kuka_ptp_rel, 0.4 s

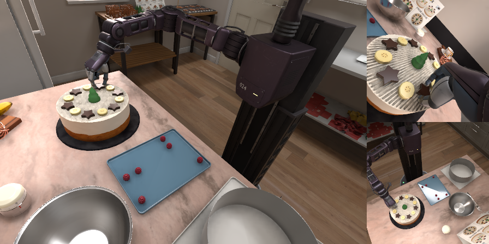R joints 106 63 -109 82 101 -48 -5, 581 -328 116, 3 2 -100, 93 35 4, 17, tips 12 19 104, 13 60 105, 5 36 62, -8 34 56, -18 33 50. Torso joints 614. Base. Camera 705 366 527, -47 -59 -66, -83 54 11

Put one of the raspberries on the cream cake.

PTP_REL {A1 8.88, A2 -0.92, A3 -1.24, A4 5.53, A5 0.50, A6 -5.92, A7 5.18}
GRIP(16.8)
SET_torso({t1 -1.8})
